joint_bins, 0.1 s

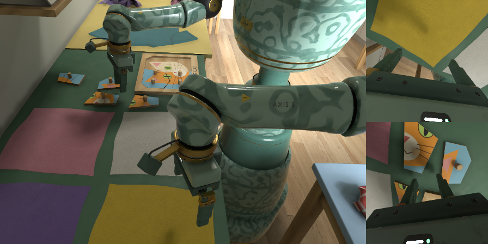R joints 24 -10 0 69 138 104 143, 482 -159 800, 7 1 -100, 14 -99 0, 44. L joints 32 46 -42 87 84 -102 57, 437 351 863, -1 1 -100, 0 -100 -1, 110. Torso joints 430. Base. Camera 581 631 1307, -30 -70 -65, -94 35 5

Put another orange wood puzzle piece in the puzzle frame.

140 126 132 107 131 115 135 102 128 128 128 128 128 128 128 255 128 128 128 128
